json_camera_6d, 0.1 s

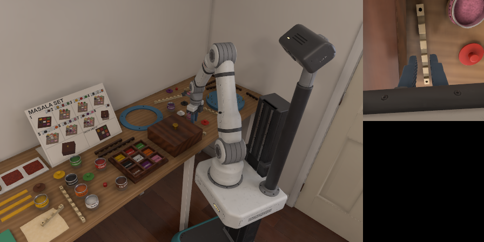R 74 -5 1612, -5 81 58, 58 -45 68, 20. Base. Camera 1859, 5 -81 -58
{"arm": {"position": [0.074, -0.005, 1.612], "rotation": [-0.815, -0.370, 0.446, 0.578, -0.454, 0.679], "gripper": 0.020}, "base": [0.000, 0.000, 0.000]}

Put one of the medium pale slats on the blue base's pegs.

{"arm": {"position": [0.075, 0.019, 1.628], "rotation": [-0.815, -0.370, 0.446, 0.577, -0.454, 0.679], "gripper": 0.020}, "base": [0.000, 0.000, 0.000]}
